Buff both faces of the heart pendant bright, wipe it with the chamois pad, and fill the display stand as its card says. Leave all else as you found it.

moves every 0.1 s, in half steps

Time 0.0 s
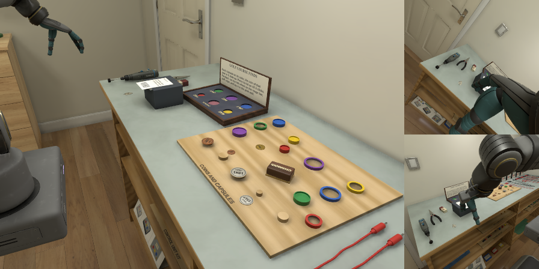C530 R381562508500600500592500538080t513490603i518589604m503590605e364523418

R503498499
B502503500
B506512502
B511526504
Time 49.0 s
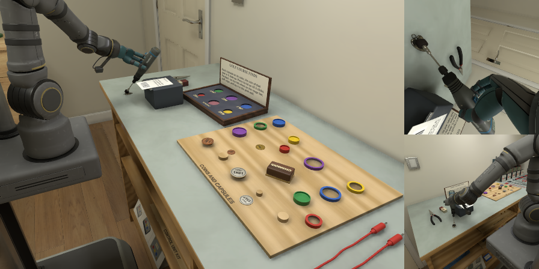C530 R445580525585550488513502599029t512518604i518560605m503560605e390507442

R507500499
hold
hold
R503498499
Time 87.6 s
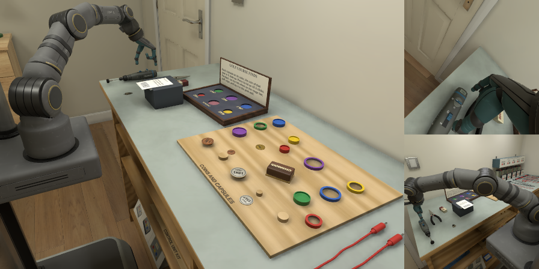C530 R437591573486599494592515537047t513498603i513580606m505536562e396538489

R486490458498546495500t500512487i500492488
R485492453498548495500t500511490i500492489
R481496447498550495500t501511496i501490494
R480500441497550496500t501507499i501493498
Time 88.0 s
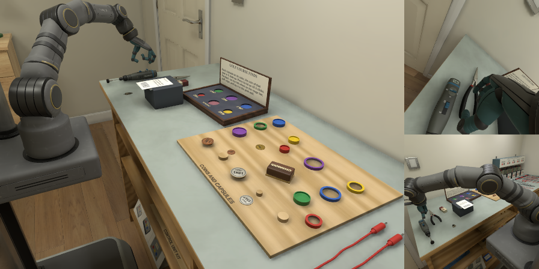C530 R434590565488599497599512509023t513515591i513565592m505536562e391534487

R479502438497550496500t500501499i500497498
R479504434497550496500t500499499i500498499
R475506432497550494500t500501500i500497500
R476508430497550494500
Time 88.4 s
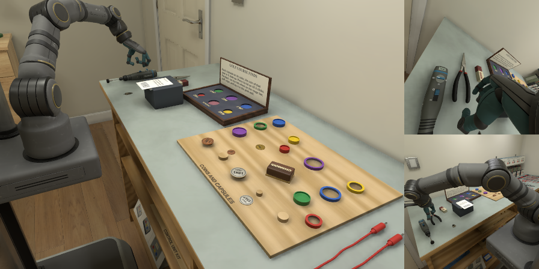C530 R430591555490599499598510481020t513516590i514562592m505536562e386530484

R476510428496550495500t500499500i500499500
R476512428497550496500t500502499i500497499m500500499
R476514428497550496500t500502500i500499500m500500501
R475514432497550496500t500502500i500498500m500501500
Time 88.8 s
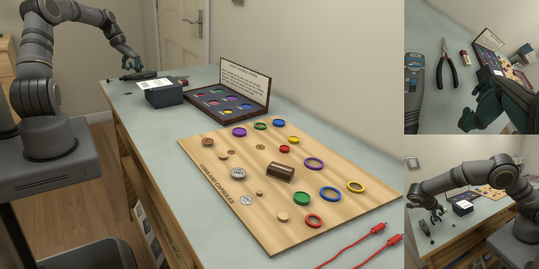C530 R426593544492600500589507455018t513518590i514560591m505536562e382527481

R476516435497550496500i500501500m500500501
R480518437497550494500
R478522440496550495500
R482524445496550495500
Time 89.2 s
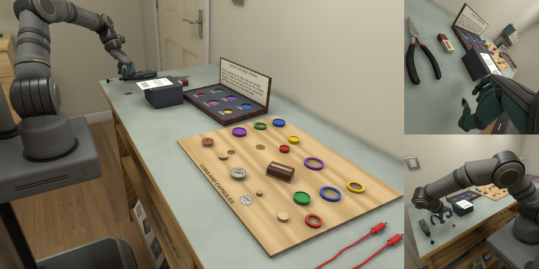C530 R423596536495600501576504435018t513518590i514561591m505536562e380525478

R484524450497550496500
R486526458498550495500
R489528467498548495500
R491530475498548495500
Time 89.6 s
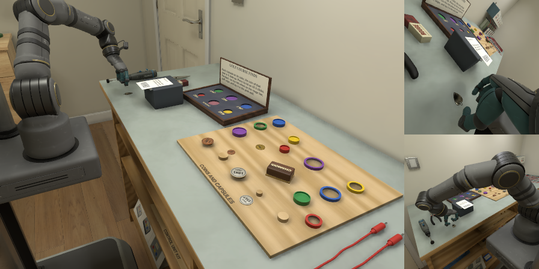C530 R420600528499600501553501415018t513518590i514561591m505536563e379526479

R494530481497546496500
R498520487499536497500
R501512494498520499500
hold
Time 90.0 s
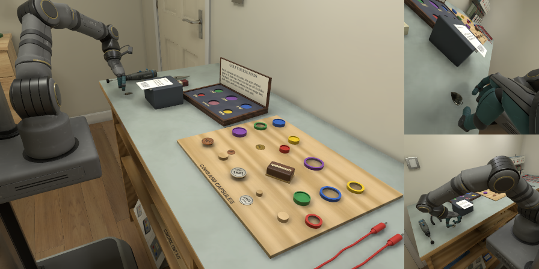C530 R420604526500600500536500407018t513518590i514561591m505536563e380529482

hold
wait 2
R512508504502500501500t500501500i500499500
R522520510t501504499i501496499m500500498
R523528508t500501500i500499500m500501500
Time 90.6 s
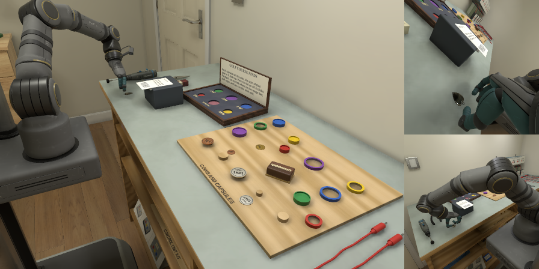C530 R421605527500600500536500407016t514519590i514560591m505536562e380530483

R515528506
R506522501m500500501
R503514499t500499500
R503508499
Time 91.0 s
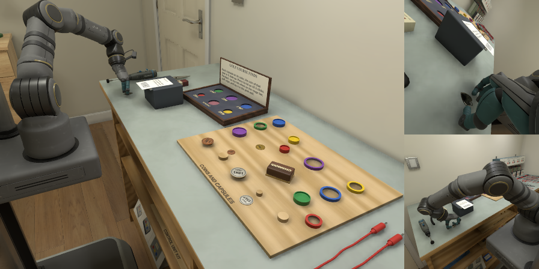C530 R423609528500600500536500407016t514519590i514560591m505537562e381532485

hold
hold
R501500498t500502500i500498500
Rt501505500i501495500
hold
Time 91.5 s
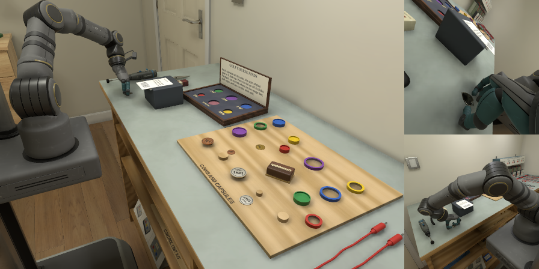C530 R423610528500600500536500407014t514521590i514558591m505536562e381532485

Ri501496500
Ri500496500
Rt500501500
Rt500502500
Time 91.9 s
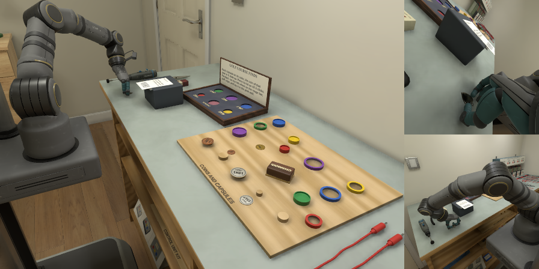C530 R423610528500600500536500407008t514524590i515553591m505536562e381532485

Rt500499500i500499500
Rt500502499i500497499m500500498
Rm500500497
Rt501503499i501496499
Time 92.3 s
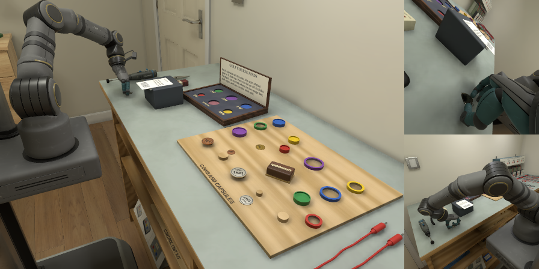C530 R423610528500600500536500407008t514524590i515553591m505536561e381532485

Rm500500497
hold
Rt500504499m500500497
hold
hold
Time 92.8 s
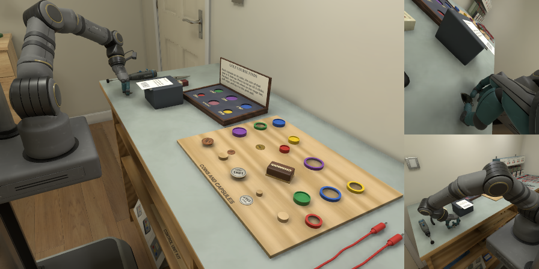C530 R423609528500600500536500407008t514524591i515553592m505536556e381532485

R488500498500498500500m500500498
R471500495500496500500
R457500495500494500500
R451500494500494500500
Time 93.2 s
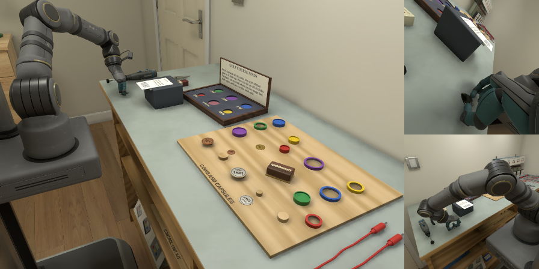C530 R418609527500600500538500408008t514524591i515553592m505536555e379531484

R454500493500494500500
R454500493500494500500
R454500493500494500500
R453500495500494500500e474494488
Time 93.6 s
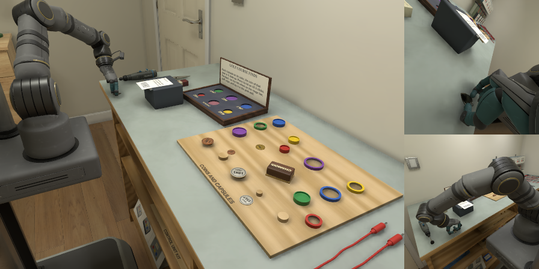C530 R411609526500600500541500409007t514524591i515552592m505536555e376529481

R455500494e476496489
R463502493499496502500
R471502495
R479502497
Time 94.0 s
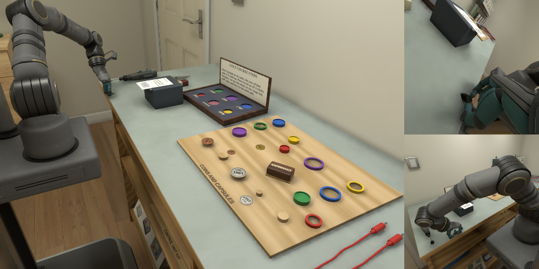C530 R405609526500600500543500410007t514524591i515552592m505536555e373528480

R488500498500498500500
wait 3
Rt500503499m500501499
Rt500501500i500499500m500501500
Rt500499500i500501500m500499500
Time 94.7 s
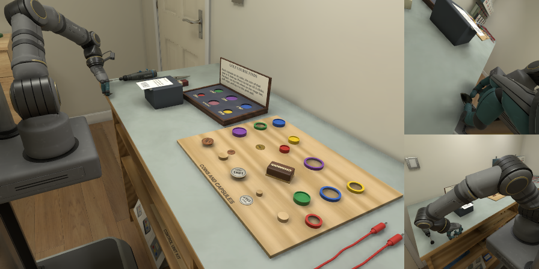C530 R403609525500600500544500410008t514524591i515552592m505537554e372528479

Rt500498500i500502500m500499501
Rt500497500i500503500
R503500499t499496500i499506500m500500502
Rt500497500
Ri499505500
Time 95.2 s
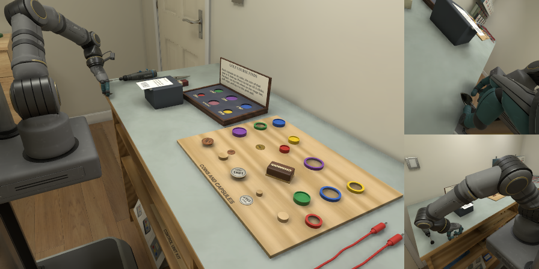C530 R403610525500600500544500410014t514520591i515557591m505536556e372528479

hold
R503492499
R501484498500498500500t500502500i500499500m500500506
R498474499493488496500t500503499i500498499m500500505
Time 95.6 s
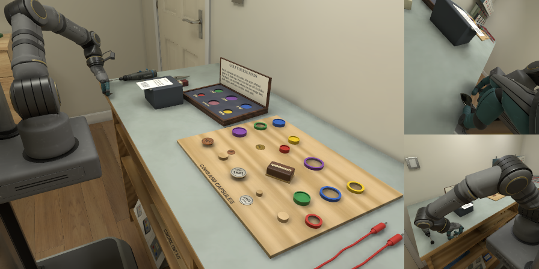C530 R403609526500600500544500410015t514520591i514560591m505536558e372528479

R496468500486474492500t500504499i500496499m500501501
R494470499479464489500t500501500i500499500m500501502
R490474497476458485500i500499500m500500501
R488480496477456483500i500500501m500500502
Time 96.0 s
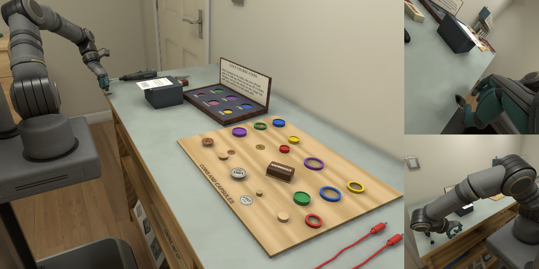C530 R402604525506599492558490419012t514522590i514557591m505537562e370528478

R487482495478456481500
R484486496479456480500
R484490496480456478500
R483494493481456476500
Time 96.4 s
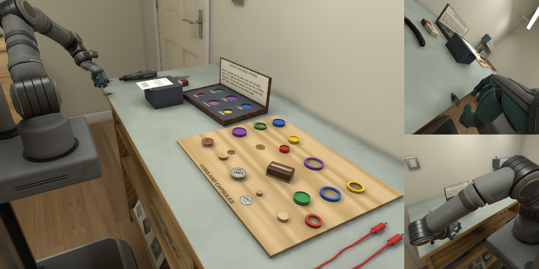C530 R400602524520597483573474437012t514522590i514557592m505537562e365528476

R483496493484456475500
R486500492485456474500e474498481
R486502492487458474500e480496482
R488506493487458473500e491494488
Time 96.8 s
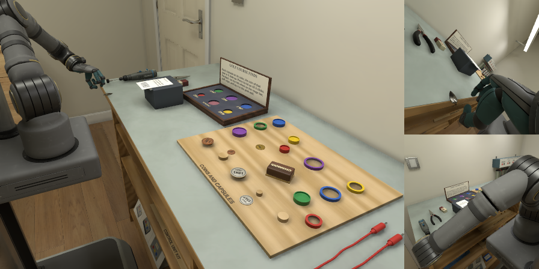C530 R398601523537591481581458459012t514522590i514557592m505537562e361528473

R488508493489456474500e496494491
R489512494490456472500e498496492
R491514495493456471500e497498494
R494518494495456472500e495500497
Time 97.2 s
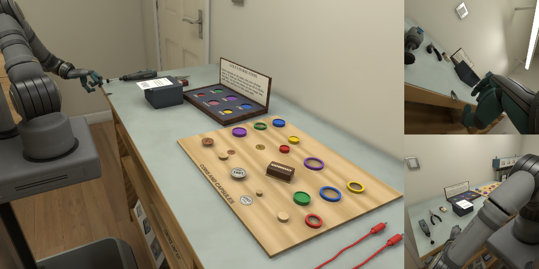C530 R397603523555583487581444481012t514522590i514557592m505537562e360528472

R496518495497456471500e496502500
R500520496499456472500e495504502
R502520496500456470500e493508505
R504520497502456471500e490512506
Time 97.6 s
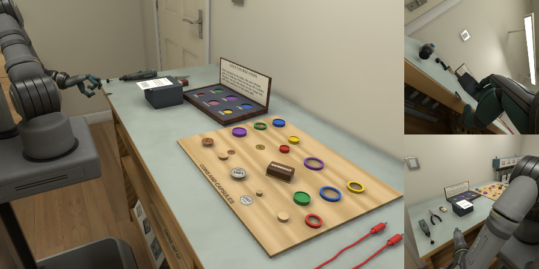C530 R397606522569573501573431501012t514522590i514557592m505537562e359528472

R505520498502456471500e489516508
R510520499504456472500e488518509
R512518499506456472500e489520512
R515514501508456473500e486524513
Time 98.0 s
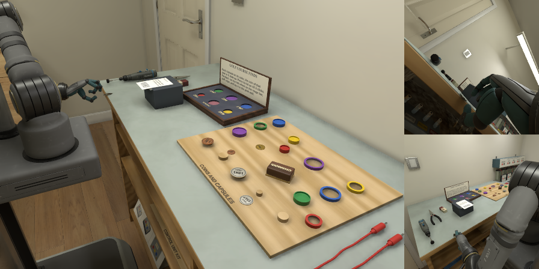C530 R398608523577561520559421516012t514522590i514557592m505537562e357530473

R517510502509458475500e490524515
R520506504508470481500e496518516
R526502507
R528502511
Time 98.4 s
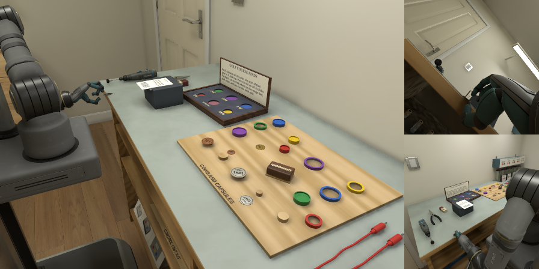C530 R401609524578550537545414522012t514522590i514557592m505537562e356534476

R530500512
R523500508
hold
hold
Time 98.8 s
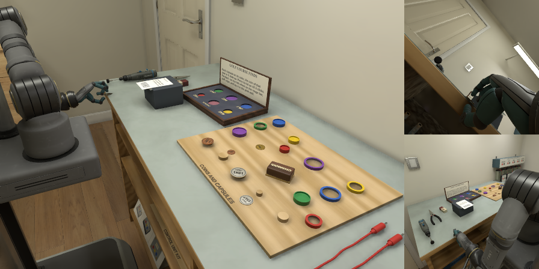C530 R404610526578550538545413522012t514522590i514557592m505537562e357534477

Rt500503500i500497500
Rt500505500i500495500
Rt500501500i500499500
Rt500503499i500498499m500500499
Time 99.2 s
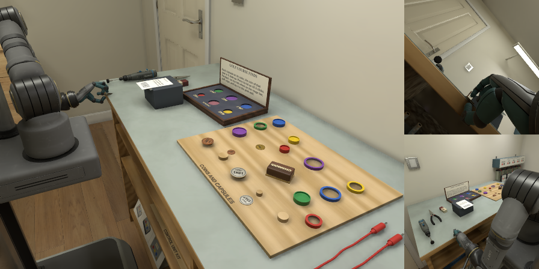C530 R404610526578550538545413522008t514525590i515554592m505537562e358534477

Rt500502500i500498500m500500501
Rt500499499i500497499m500499500
Rt500499500i500498500m500500501
hold
Rt500503499i500497499m500500498
Rt500499500i500500501m500501500
Rt500502500i500498500m500500499
Rt500501501m500500501
Rt500504501i500495500
hold
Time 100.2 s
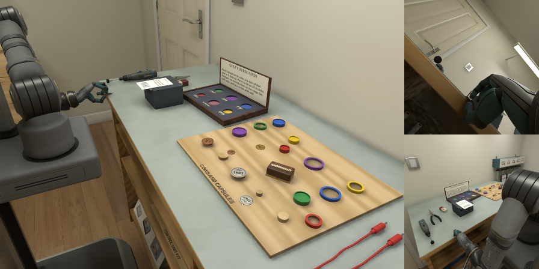C530 R404610526578550538545413522003t514527590i515550591m505536562e358534477

Rt500504500i500495500
Rt500504500i500495500
Ri500500499
Rt500499499i500498499
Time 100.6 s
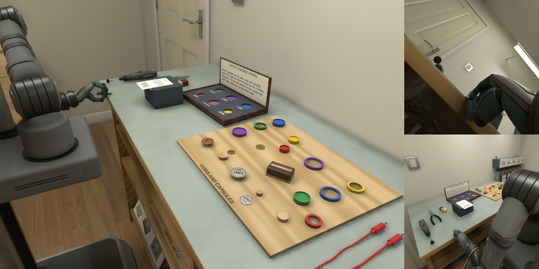C530 R404609526578550538545413522000t514531591i515547593m505536562e358534477

Rt501502498i501496497m500500499
Rt501502498i501495498m500500497
hold
Rm500500497
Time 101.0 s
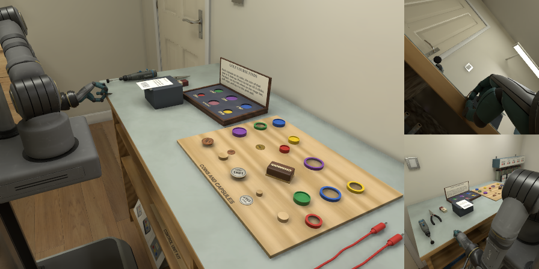C530 R404609526578550538545413522000t515531590i516546592m505536560e358534477

R502500501m500500497
R504494502
R508486502m500500497
R513472505
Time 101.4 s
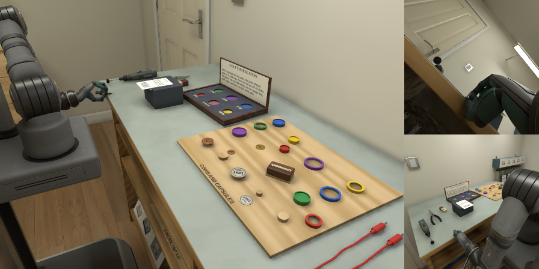C530 R404609526578550538545413522000t515531590i516546592m505536557e358533477

R518462505
R515466506t500503499m500501498
Rt500503499i500498499
hold
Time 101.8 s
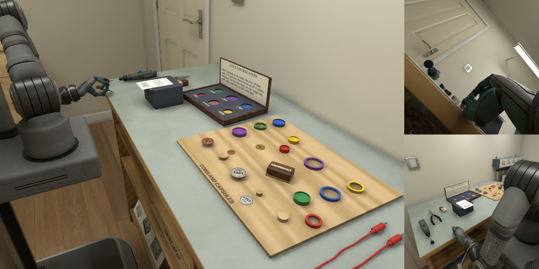C530 R406604527578550537545413522000t515532589i516544591m505537554e360529475

hold
Ri500497499
hold
R504496500496500507500
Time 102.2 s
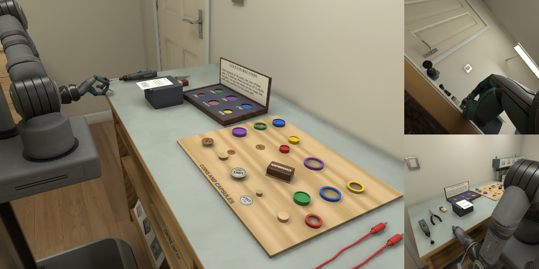C530 R407604527578550538545413522000t515532590i516543591m505537554e360529475

R508492502490500522500t500503499
R514486503484500534500
R518484505481500544500
R519484508478500545500
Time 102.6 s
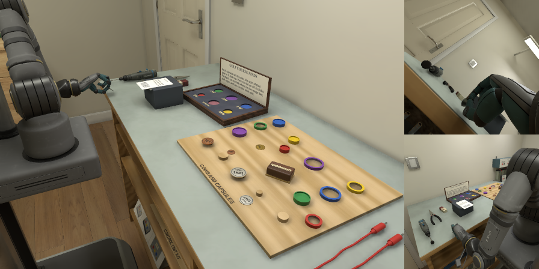C530 R407603528572560534554420526000t515532590i516543591m505537554e366522470

R519486508477498547500
R520486509477498547500
R523486508479498548500
R525488509480500546500
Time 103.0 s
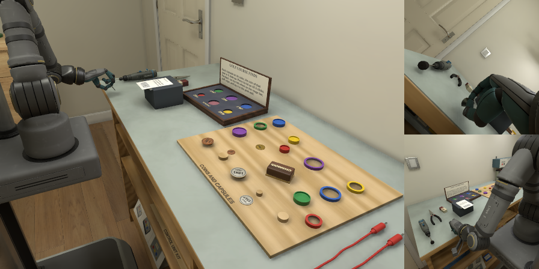C530 R410601529551582524574443536000t515532590i516544592m505537554e376514460

R524488511480500546500
R526490512478500545500
R526492512477500547500
R527494510477500547500
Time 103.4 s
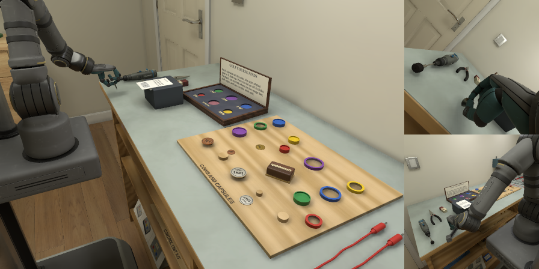C530 R413600530529595514585468541000t514532590i516544592m505537554e383510454

R525496509479500548500
R524496511480500546500
R524500511480500546500
R522502510478500545500
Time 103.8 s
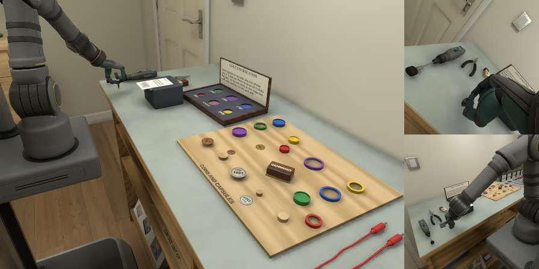C530 R415600531507600503590492543000t514532590i516544592m505537554e387509453

R520504509477500547500
R519506508479498548500
R517510507479498548500
R515514506479498548500
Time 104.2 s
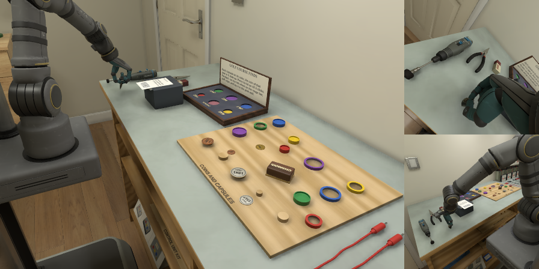C530 R418601533479597490588524542000t514532590i516544592m505537554e391511457

R511516506479498548500
R509518505483500541500
R506518501
R503516499t500502499i500498499
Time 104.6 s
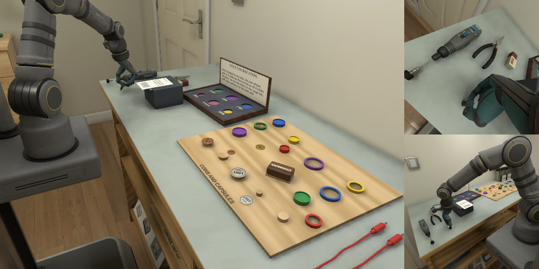C530 R419604533458588480580547538000t514532590i516544592m505537554e396514464

Rt500499500i500499500
Ri500501500
Rt500498500i500502500
Rt500498500i500503500
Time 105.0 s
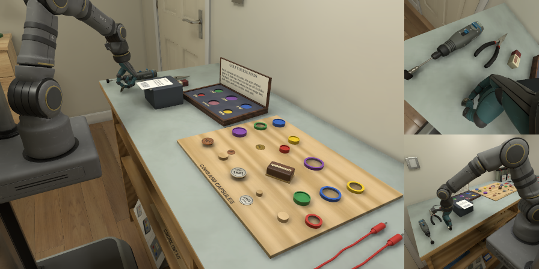C530 R419605533457588480579548538000t514531590i516544592m505537554e396515465

Rt500497500i499503500
Rt500496500i499506500m500499503
Rt500498501m500500505
Rm500500505
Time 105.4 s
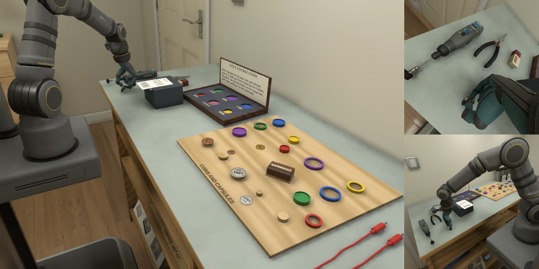C530 R419605533457588480579548538003t514528590i515550592m505537556e396515465

Rm500500505
Rt500495501i499505500m500500502
Rt500492500i499507499m500500502
Rt500493500i499506500m500500502
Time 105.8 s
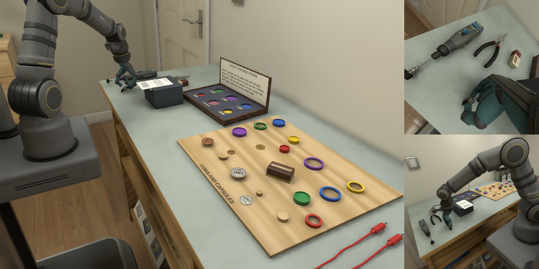C530 R419605533457588480579548538007t514525591i515554592m505537560e396515465

hold
hold
hold
Rt499495500i499505500
Rt499493500i499507500
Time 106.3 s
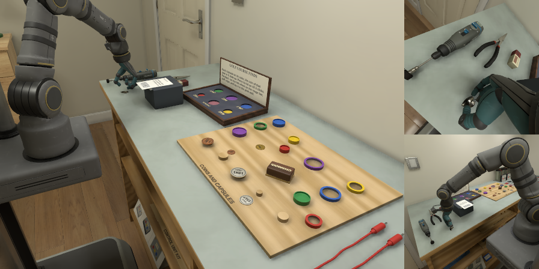C530 R419605533457588480579548538016t514519591i514559592m505537562e396515465

hold
hold
hold
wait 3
R501488498
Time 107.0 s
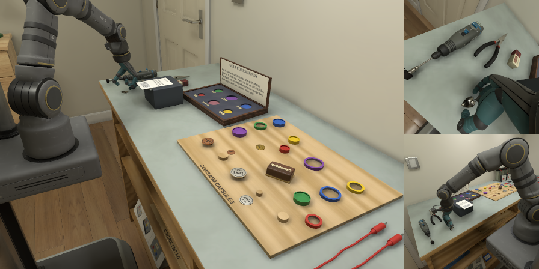C530 R419605533457588480579548538025t513513591i513565592m505537562e396515465

R501474498
R501452498
R503440499
R503450499
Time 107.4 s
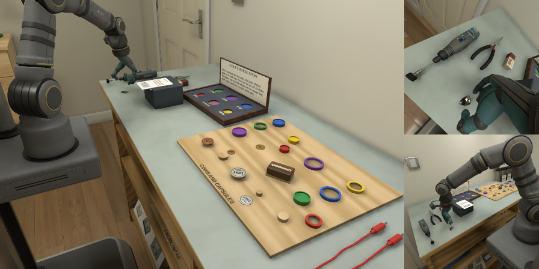C530 R419598533457588480579548538025t513513591i513565592m505537562e396514462

hold
R501488498
hold
hold
hold
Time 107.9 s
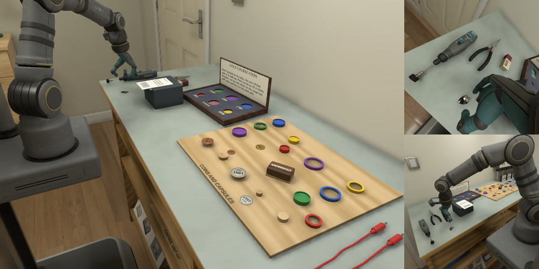C530 R419596533457588480579548538025t513513591i513565592m505537562e395513461

Ri500501501
Rt501496506i499506507
Rt501488512i499515512
Rt501481512i500519510
Rt500481506
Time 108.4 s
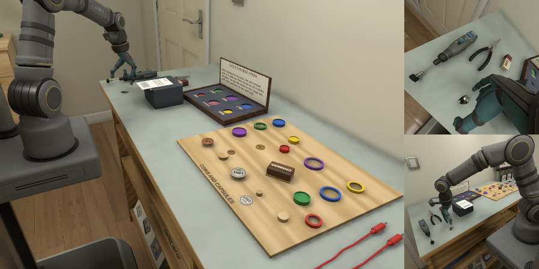C530 R419596533457588480579548538043t514502602i512580603m505537562e395513461

Rt499488501i501506501
Ri501504500
Rt499497500i500503500
hold
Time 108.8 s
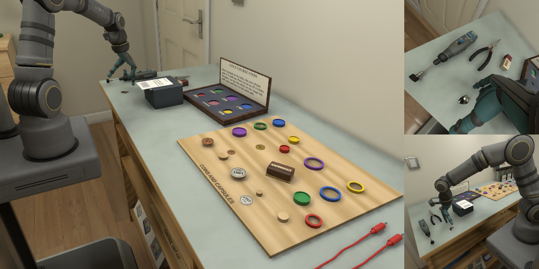C530 R419596533457588480579548538060t513490603i513589604m505537562e395513461

hold
R502488517506498489500
R504476539510498478500
R505470566515498467500
